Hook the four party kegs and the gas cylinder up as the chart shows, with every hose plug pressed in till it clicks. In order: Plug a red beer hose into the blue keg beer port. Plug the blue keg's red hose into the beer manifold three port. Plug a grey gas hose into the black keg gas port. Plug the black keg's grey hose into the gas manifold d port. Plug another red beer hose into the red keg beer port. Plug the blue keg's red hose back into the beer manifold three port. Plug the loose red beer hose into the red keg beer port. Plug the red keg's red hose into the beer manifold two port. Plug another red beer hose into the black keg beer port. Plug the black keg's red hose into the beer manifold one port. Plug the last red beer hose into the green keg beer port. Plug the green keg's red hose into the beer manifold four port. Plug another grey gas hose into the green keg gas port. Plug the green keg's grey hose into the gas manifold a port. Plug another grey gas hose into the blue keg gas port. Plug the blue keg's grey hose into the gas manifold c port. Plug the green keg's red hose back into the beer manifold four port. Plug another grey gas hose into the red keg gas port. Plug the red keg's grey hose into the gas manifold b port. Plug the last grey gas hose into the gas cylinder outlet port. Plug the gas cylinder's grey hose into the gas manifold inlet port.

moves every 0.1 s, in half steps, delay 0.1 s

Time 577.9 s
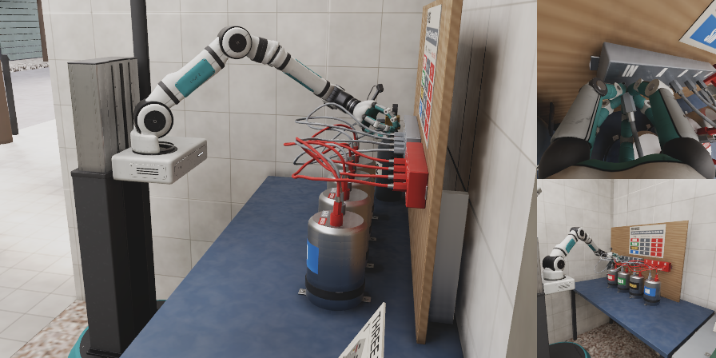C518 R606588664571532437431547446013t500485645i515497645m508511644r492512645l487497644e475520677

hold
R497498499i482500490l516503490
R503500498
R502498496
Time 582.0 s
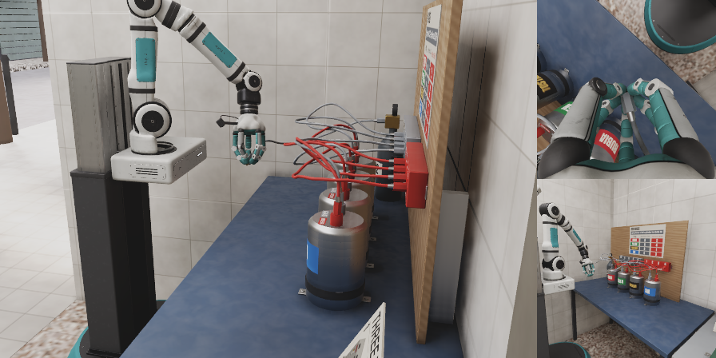C518 R487614652498594465555530578013t500485645i514496645m509511644r492512645l488496644e410490657

R477586485504552523500
R485588490502550522500
R490588492501546521500
R494580494498536517500
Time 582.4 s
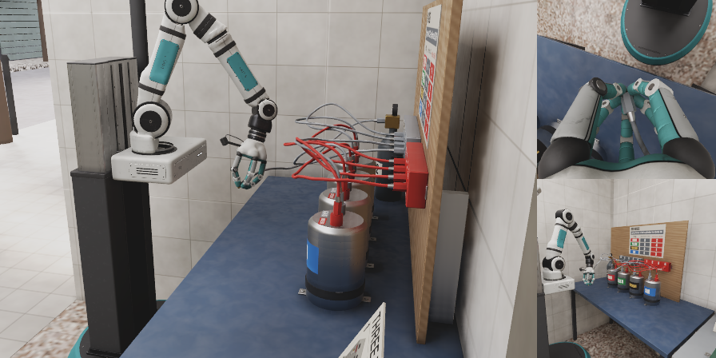C518 R482634650469591474575541552013t500485645i514496645m509511644r492512645l488496644e437494660

R498568497500524512500
R497550499500512504500
R497536499t501508495i486501492m495494496r503494497l513501492
R497528499t500503499i495500498m498498499r501498499l505500498
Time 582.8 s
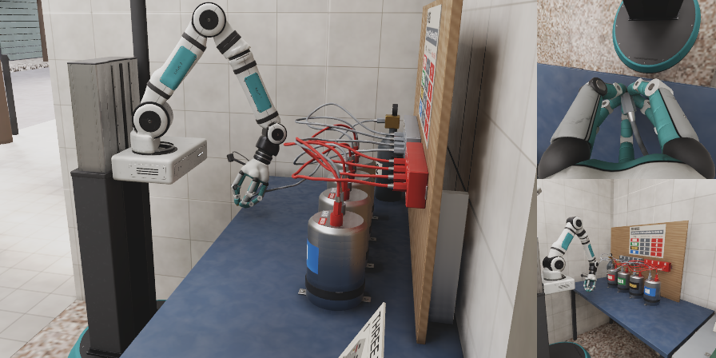C518 R482648649458588479579547539013t500485645i514496645m509511644r492512645l487496644e458503660

R499522498t500499500i501500500m501500500r500501500l499500500
R499510498m501500500
R497502499500500500500t500499499m501501499r500501499
R497498499i500499499m500501499r499500499l500499499
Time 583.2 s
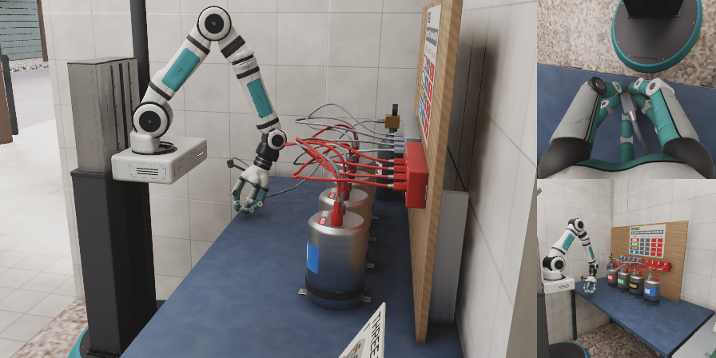C518 R482652649458588479579547540017t500483646i517496646m510513645r491513645l486496645e462506660

Rt500497500i502499500m501502500r498502500l497499500
Rt500492501i507497500m504507501r495506501l492497501
Rt500486501i512495501m508511501r491511501l487495502
Rt500487501m508512501l488496502
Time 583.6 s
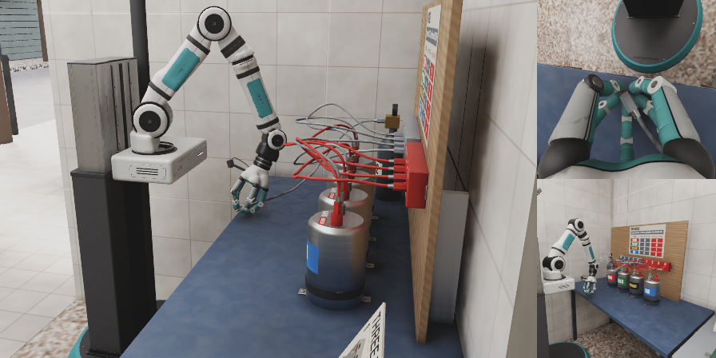C518 R482652649458588479579547540027t500478646i520494645m513517645r488517646l481494645e462506660

Rt500493501m505507501r495506501
Rt500499501
Rt500501500m500499500
Rm499499500
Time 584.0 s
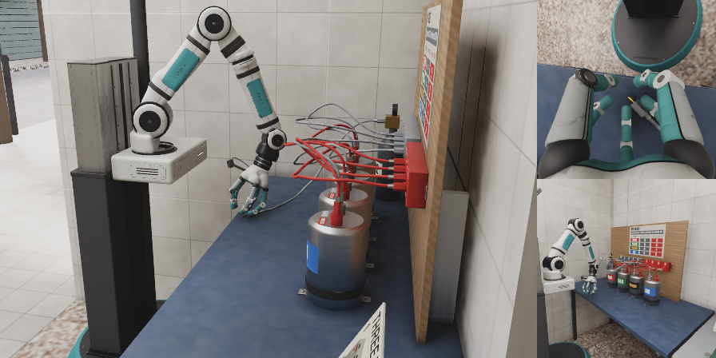C518 R482652649458588479579547540046t500469647i529491646m519526646r482525647l472491646e462506660

R499496498
R503482501
R506466503
R510448506
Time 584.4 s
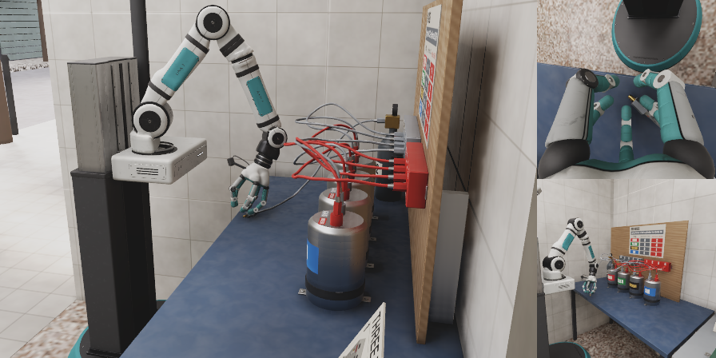C518 R482650650458588479579547540045t500469646i529491646m518525646r482525647l471491646e461505660

R516434507
R517430509
R516436507
R509454504
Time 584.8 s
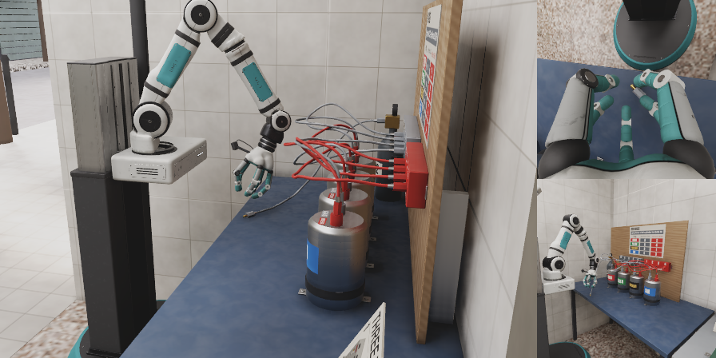C518 R486636652458588479579547540045t500469646i529491646m518525646r482525647l471491646e451500660

R504474502
hold
R499496498
R499498498
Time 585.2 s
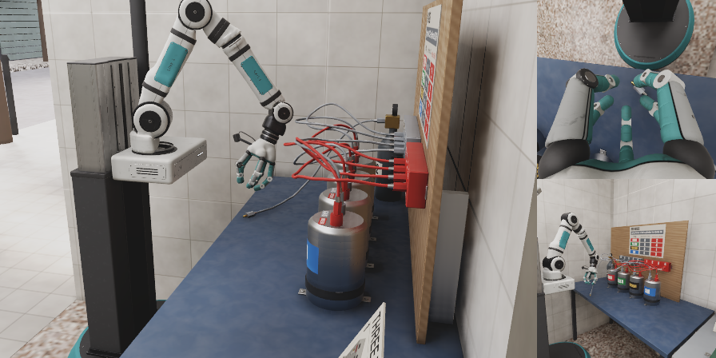C518 R487631652458588479579547540045t500469646i529491646m518525646r482525647l471491646e447498660

hold
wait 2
R499500498
hold
R499500498
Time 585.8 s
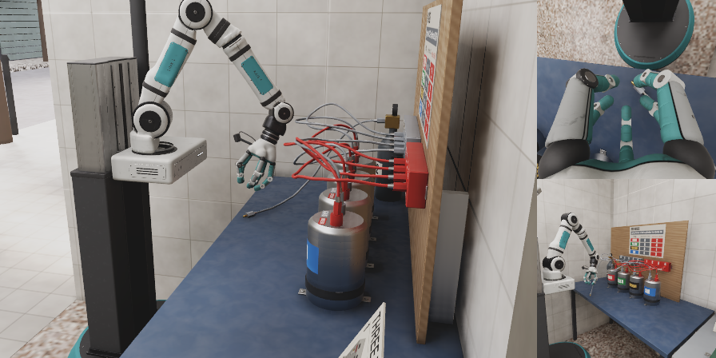C518 R487631652458588479579547540045t500469646i529491646m518525646r482525647l471491646e448498660

hold
hold
R513494522501492497500
R533488548500484493500
R551484570502476492500
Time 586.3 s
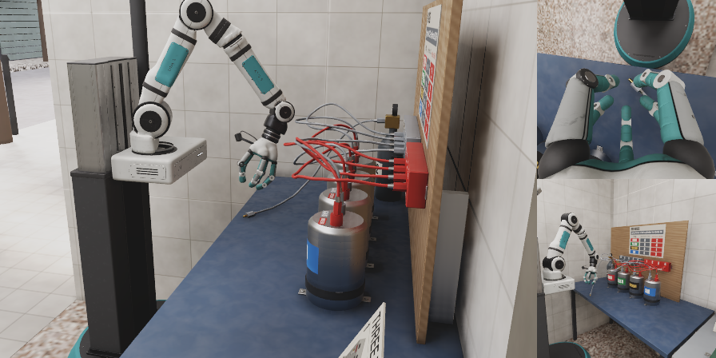C518 R490630656460589477578546543045t500469646i529491646m518525646r482525647l471491646e448498661

R561484585503470494500
R570496584501472497500
R572512571500478500500
R560532539500488504500
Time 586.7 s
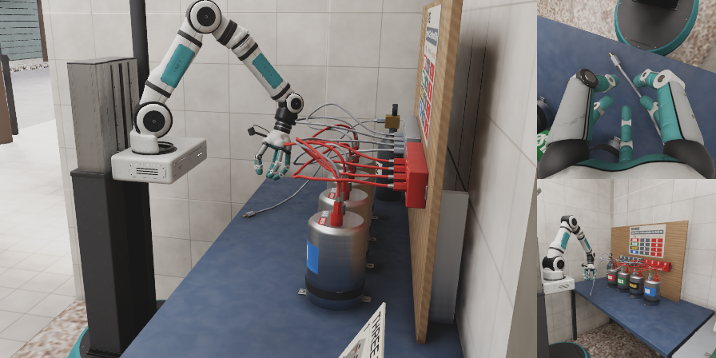C518 R505629673468590470569543558045t500469646i529491646m518525646r482525647l471491646e452501669

R545544509501498506500
R525534495500502504500
R510516494
R501504497
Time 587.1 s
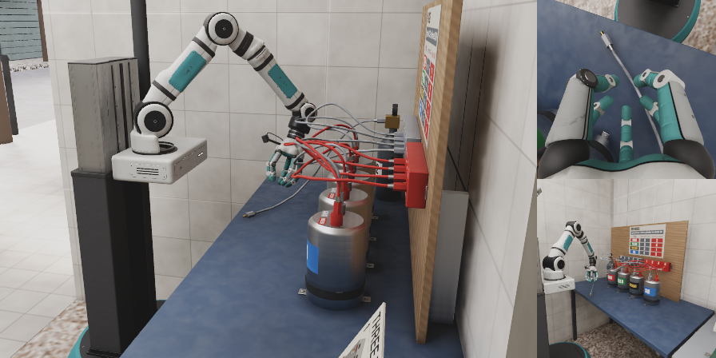C518 R513637676465589469565546560045t500469646i529491646m518525646r482525647l471491646e464510674

hold
hold
hold
R518506515
R537512532500502500500
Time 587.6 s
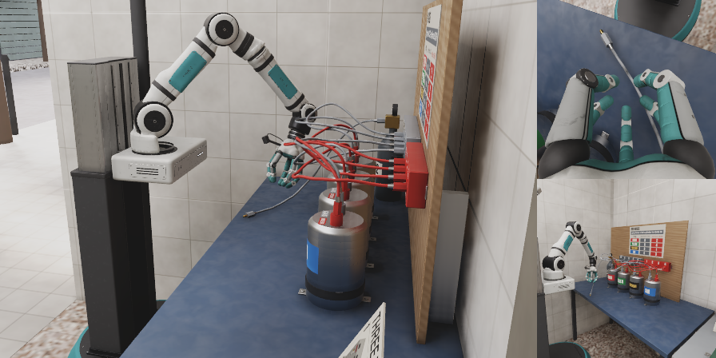C518 R514637676466589469565546560045t500469646i529491646m518525646r482525647l471491646e465510674

R548518542
R547524540500502500500
R534538531500504500500
R520548518
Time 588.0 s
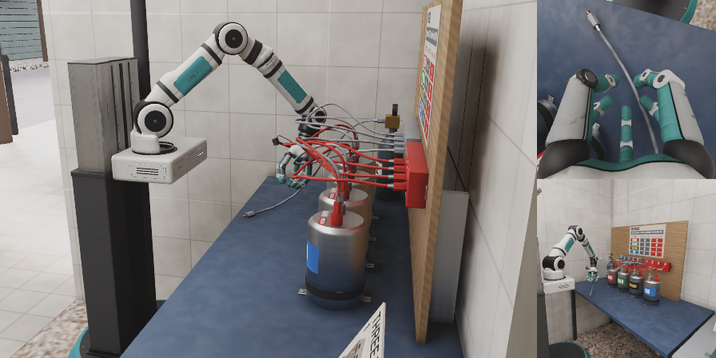C518 R523641684465588469566547559045t500469646i529491646m518525646r482525647l471491646e472519678

R509548507
R501540502t500501500i499500500m500499500r501499500l501500500
R499528498t500505500i495501500m498496500r503496500l505501500
R499518498t500508500i492502500m495494500r505493500l508502500
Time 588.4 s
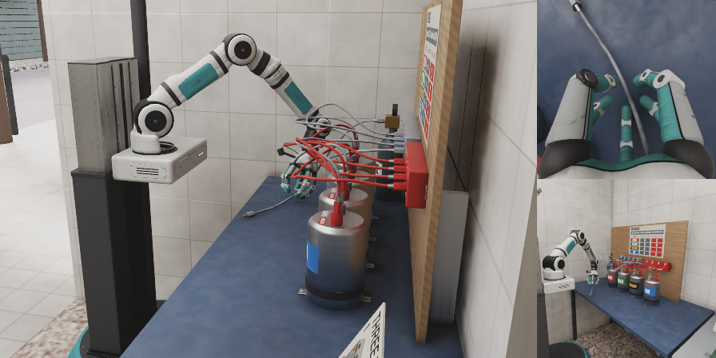C518 R526652687464588470567547558045t500470646i529491646m518524646r482525647l471491646e478527681

Rt500510500i490503500m494492500r507491500l510503500
R497500499t500511500i489504500m493491500r507490500l511504500
Rt500502499i497501498m498497498r503497498l504501498
Rt500506497i492503496m495493496r505493495l509503496
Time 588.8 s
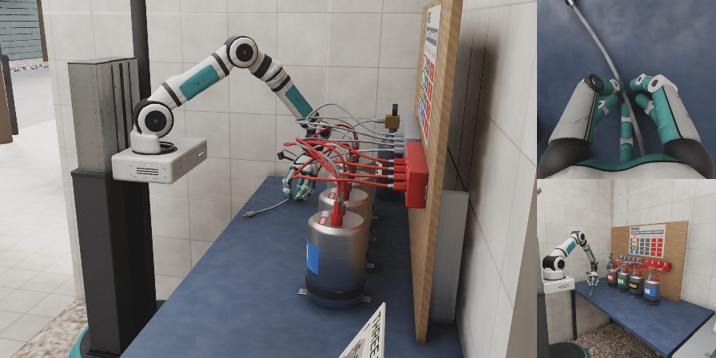C518 R526654687464588470567547558025t500480647i520493647m512517647r488516647l481494647e479528681

Rt500502500i498501500m499499500r502498500l502501500
Rm499499502l502501502
Rt500501502i499500502m500500502
Rt500501499i498501499m499499499r501499499l502501499
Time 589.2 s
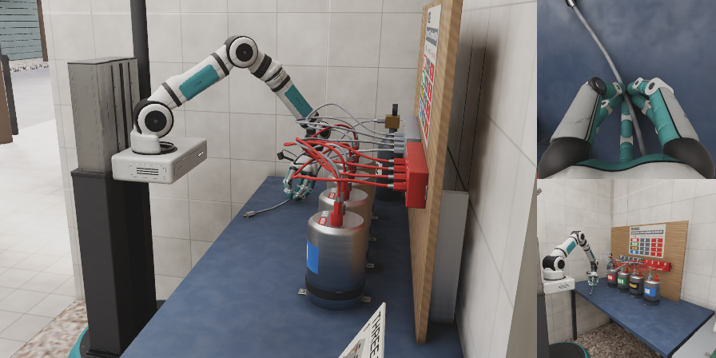C518 R526654687465588470567547558016t500484646i515495646m510514646r491513646l486495646e479528681

Rt500506497i492503496m495493496r505493495l508503495
R499494498500502500500t500501500i500500501m499499500r500499500l499500500
R495478496498504501500t500499501i501499501m501501501l499499501
R491456493499508503500t500502499i497501499m499498499r502496499l504501499
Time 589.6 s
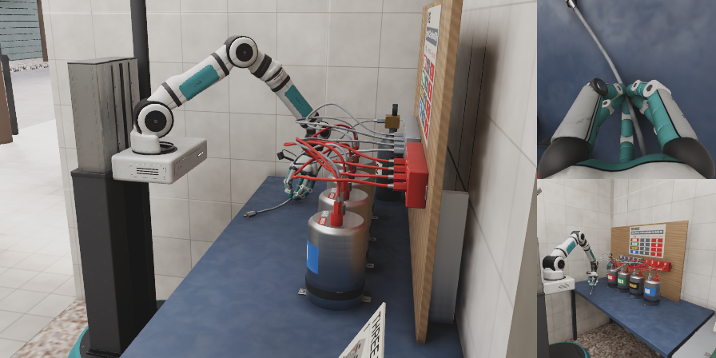C518 R526654687464588470567547558011t500486646i511496645m508510645r493511645l488496645e479528681

R487432489498514504500t500507496i490503494m495493495r506491494l511503494
R481416483496518505500t500500501i502500501m500501502r499501501l498499501
R467416480497520506500t500498502i504499502r498503502
R454428476497518506500t500497502i505499503m501504503r497504502l495499502
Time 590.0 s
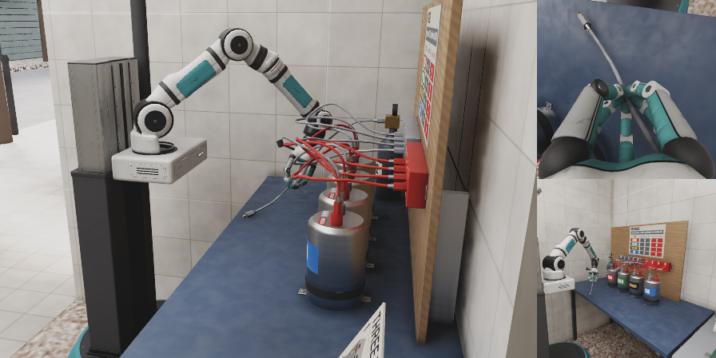C518 R524641685459587472571549550008t500487645i510496645m508509644r493509645l490496645e475521678

R440456473497516506500i502499501m501502501r499502501
R429484474497516506500l499500500
R432496475499512505500m500500499
R438498478498508504500
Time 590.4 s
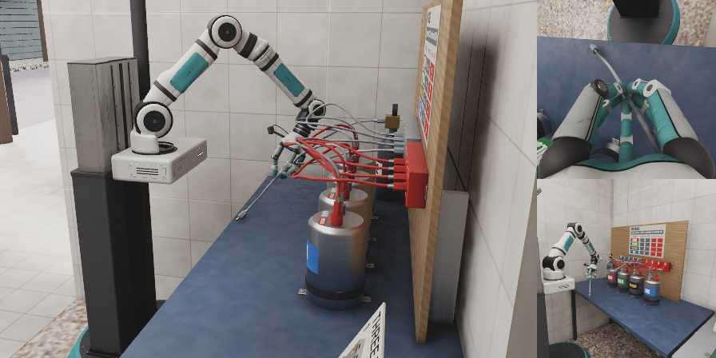C518 R511631680452584476575554539016t500485647i514495647m509513647r491513647l485495647e466512673

R439498480498508504500m500499499r501499499
R442498481499506503500
R442498481499506503500
R439500480499506503500
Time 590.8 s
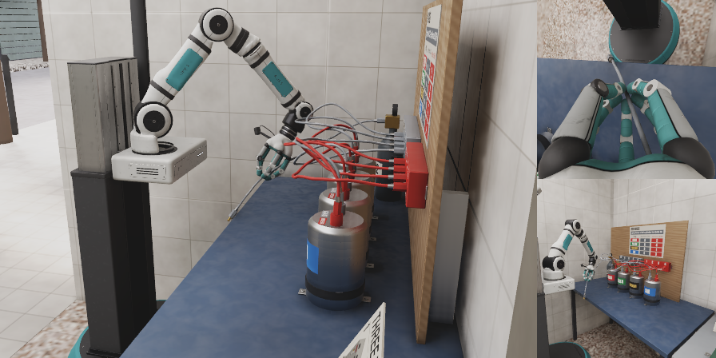C518 R498631675449583478576556534015t500485647i514495647m509513646r491512647l486495646e460506670

R439500480499506503500
R438498478499506503500m499499500
R438498478499506503500
R439500480498506501500
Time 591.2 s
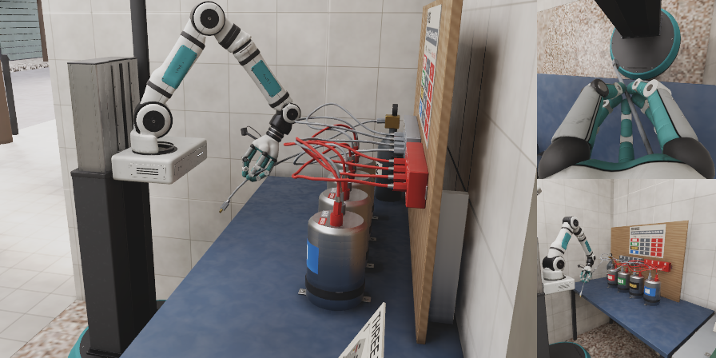C518 R485631671447582480576557531016t500485647i514495647m510513647r491513647l486495646e454502668

R442500481498506501500
R445498481498506504500
R460498487499506503500m499499500
R479498492r501499499
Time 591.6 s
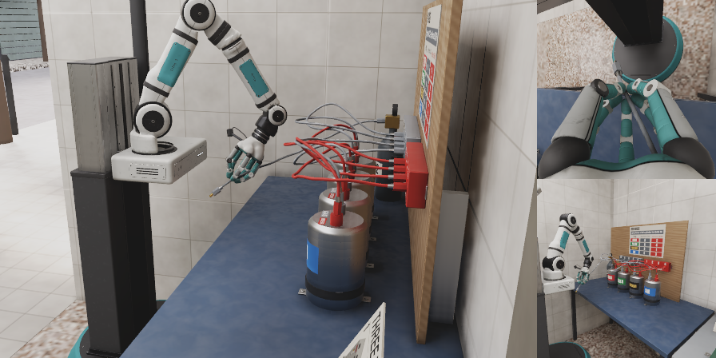C518 R473631667445581481577559526015t500485647i514495647m509513647r491513647l486495646e448498665

R490498494
Rm500499500r500499500
Rr500499500
hold
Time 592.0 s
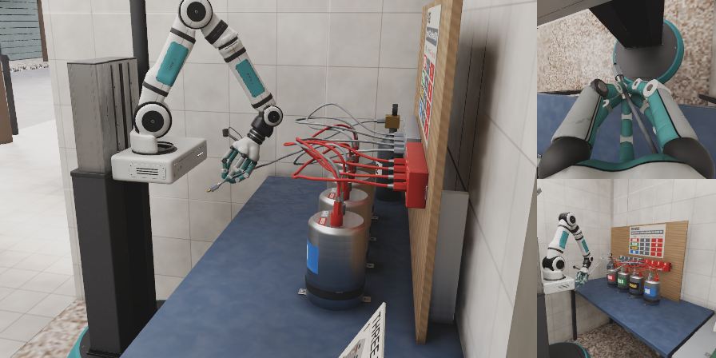C518 R470631666444581482577559525014t500485647i514495647m509512647r492512646l486495646e446498665

Rr500499500
Rm500500499
hold
hold
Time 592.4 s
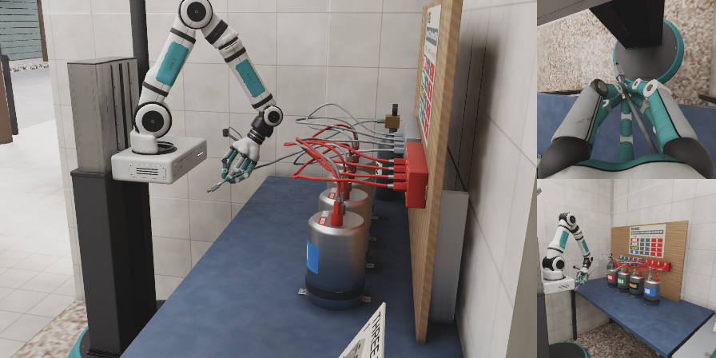C518 R470631666444581482577559525014t500485647i514495647m509512647r491512646l486495646e446498665

Rr500501500
hold
hold
R483500494t500499499i502500500m500501500r499502500l498499500
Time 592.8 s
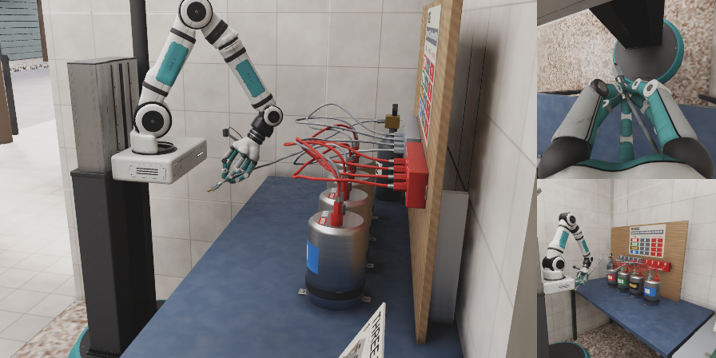C518 R470631666444581482577559525014t500485647i514495647m509512646r491512646l486495646e446498665

R468500489r499501500
R462498487t500499500m501501500r499501500
R463498489
R473498490
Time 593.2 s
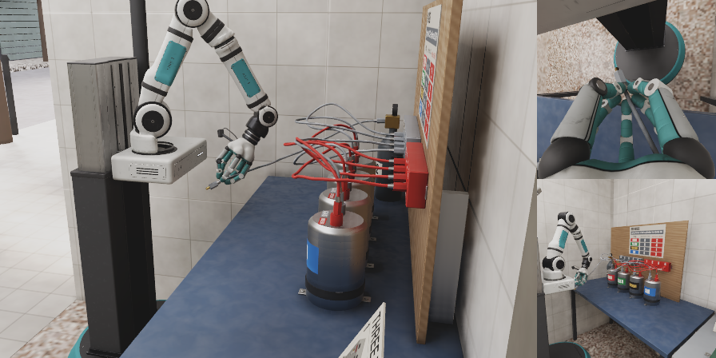C518 R465631665444581482577559525017t500484646i516495647m509513646r490514647l484495646e443496664

R483498494
R491498496
hold
R499500498
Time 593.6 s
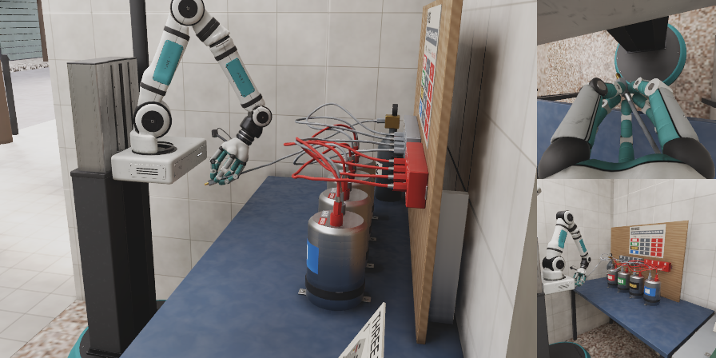C518 R461630664444581482577559525018t500483647i516495647m511514647r490514647l484495646e440495663

Rm499499500
Rr501499500
hold
hold
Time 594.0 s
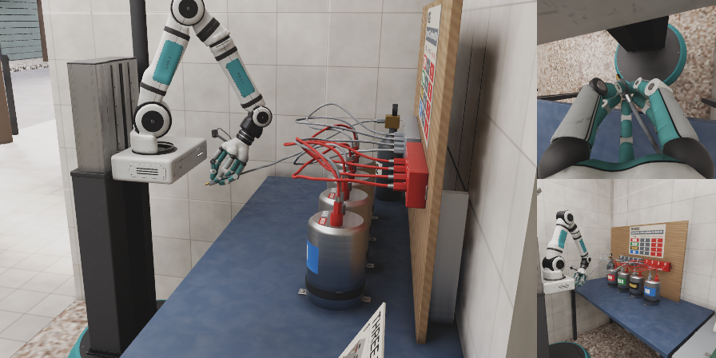C518 R461631663444581482577559525018t500483647i516495647m511514647r490514647l484495646e441495663

Rm498499500
Rt500503500i497501500m499499500l502501500
Rt500506500i495501500l504502500
hold
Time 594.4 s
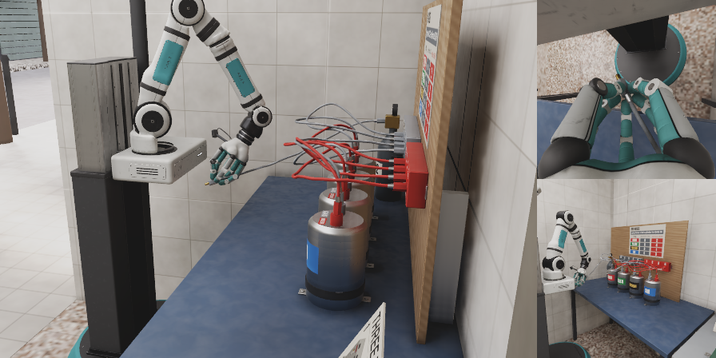C518 R461631663444581482577559525018t500484647i516495647m510514647r490514647l484495646e441495663

Rt500501499i495502499l505502500
Ri494502499l505501500
Rt500504498i497501498m497496498r503497498l503500498
Rt500509496i490503494m493490494r507491494l509503494
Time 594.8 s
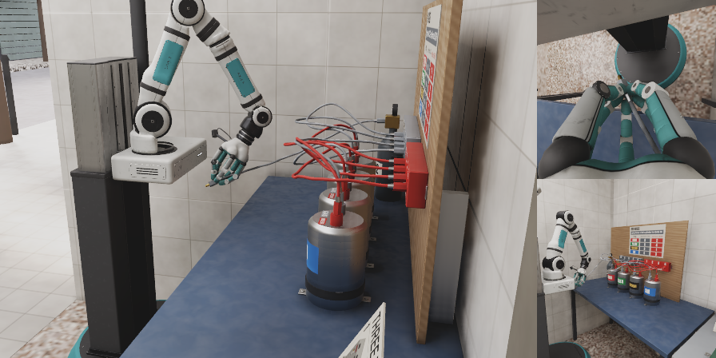C518 R461631663444581482577559525016t500487647i512496647m510514648r490514647l487496648e441495663

Rt500513494i484505489m489485490r511485490l515505489
Rt500513493i482506488m488484488r512484489l518505488
hold
hold
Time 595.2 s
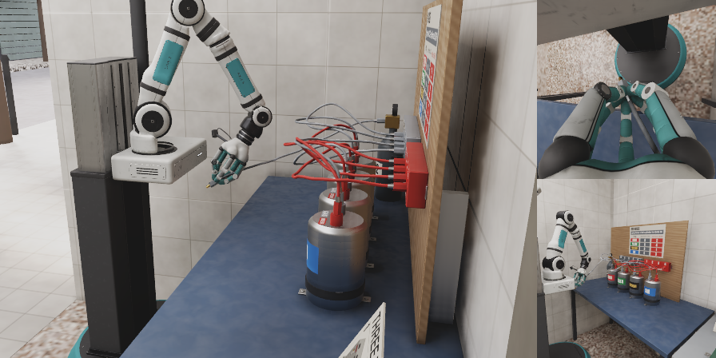C518 R461631663444581482577559525010t500490646i511497646m510511646r491511646l488497646e441495663

Rt500512493
hold
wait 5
R499496498
R502492499501496497500
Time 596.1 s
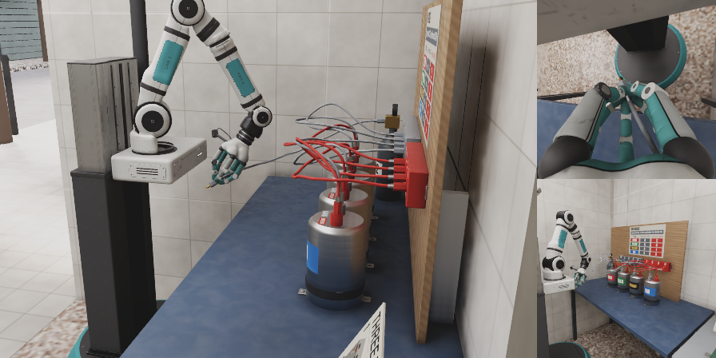C518 R461631663444581482577559525010t500490646i511497646m509511646r491511646l489496646e441495663

R509484499502488492500
R520466502504474484500
R531448505507462477500
R535438508508454474500
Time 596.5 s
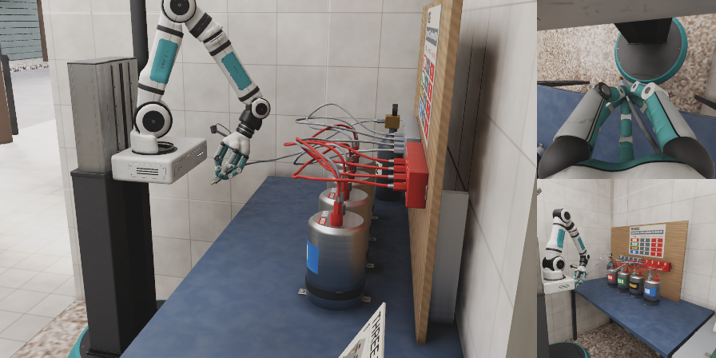C518 R465625664454586477577551538010t500490646i511497646m510511646r491511646l489496646e434493663

R537436508508452474500
R542436508506450475500
R544434507502448476500
R544432507498446478500
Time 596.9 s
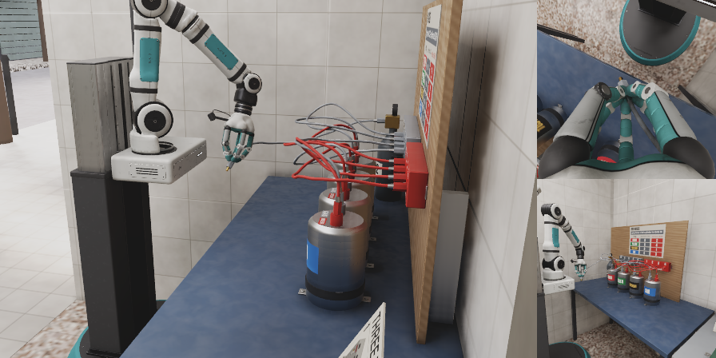C518 R475612666482594469565534567010t500490646i511497646m510511646r491511646l489496646e413490658

R546430508494446482500
R554428510488448488500
R562426510483448491500
R566424510482446492500
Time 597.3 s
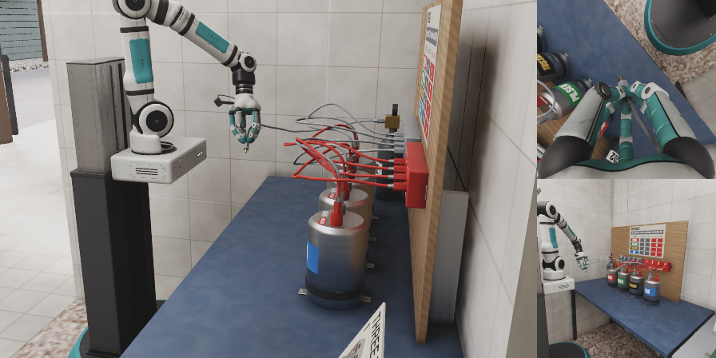C518 R487596668508592462537533587010t500490646i511497646m510511646r491511646l489496646e402490653

R568422509479446492500
R571420510476448491500
R574420507475450489500
R578424503476450486500
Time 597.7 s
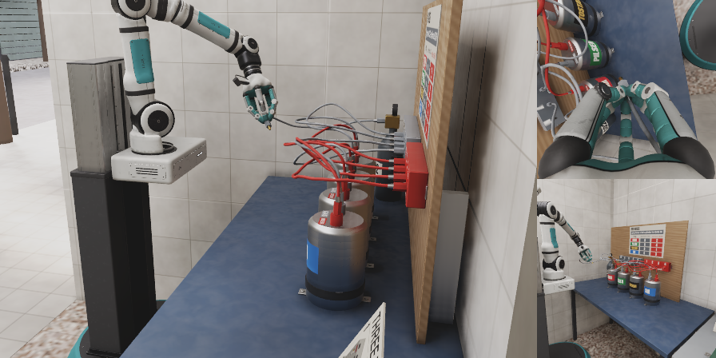C518 R503578670530584454503547588010t500490646i511497646m510511646r491511646l489496646e401490652

R582432501474450487500
R586440500470452492500
R593452501465456495500
R601468498461462500500
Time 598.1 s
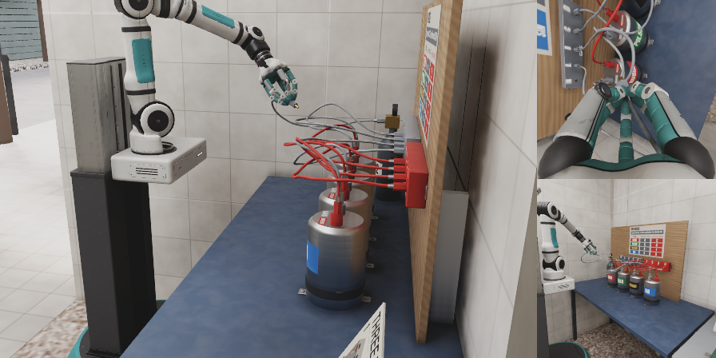C518 R523563671552571453476565572010t500490646i511497646m510511646r491511646l489496646e403490653

R607480497456466508500
R609492496453468511500
R609502492453470511500
R608508490453472514500
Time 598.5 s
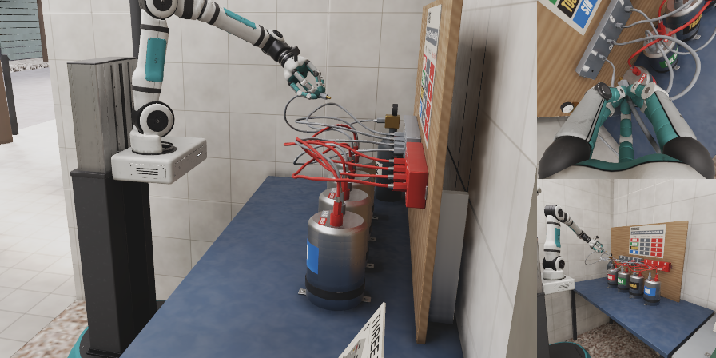C518 R547559671561558446456581538010t500490646i511497646m510511646r491511646l489496646e419490661

R606514491454474516500
R604520492452474517500
R603526490452474517500
R601536490452474517500
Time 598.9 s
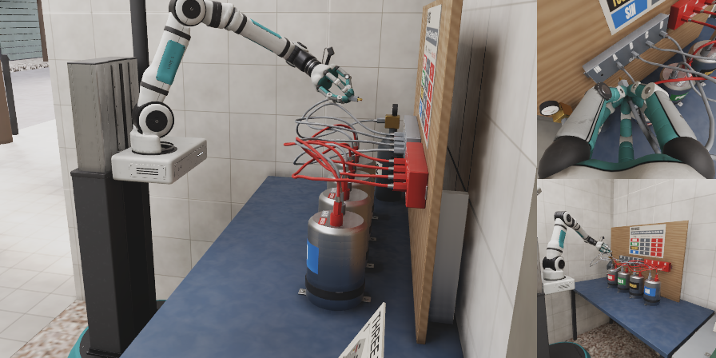C518 R571562669566545440441581497010t500490646i511497646m510511646r491511646l489496646e440496669

R595546488453476518500
R583564488453478523500
R569578487458480523500
R551584488466484520500
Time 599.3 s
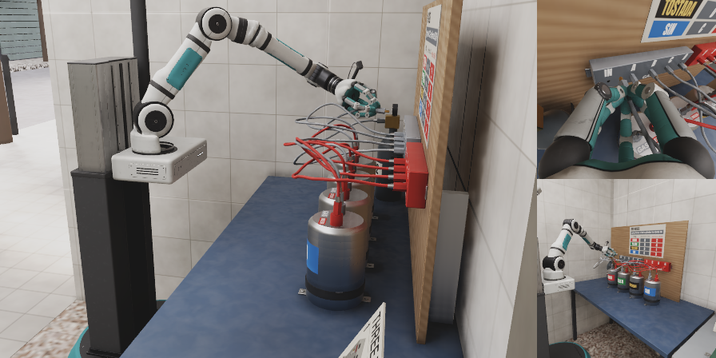C518 R592574667570535437433562460010t500490646i511497646m509511646r491511646l489496646e459506675

R535574489477488516500
R518552492487494510500
R506526494494498506500
R500510496
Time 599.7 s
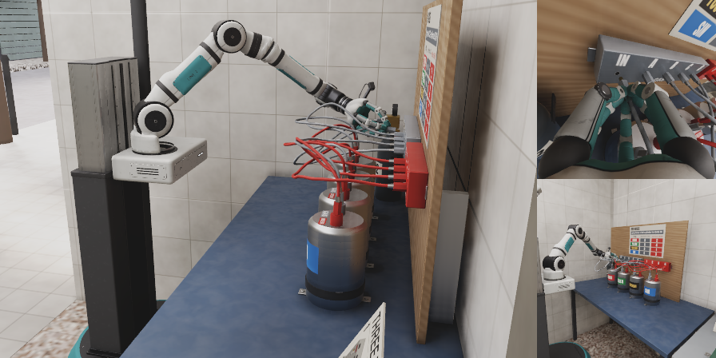C518 R599587666571532437430547446010t500490646i511497646m509511646r491511646l489496646e470516677

hold
hold
hold
hold
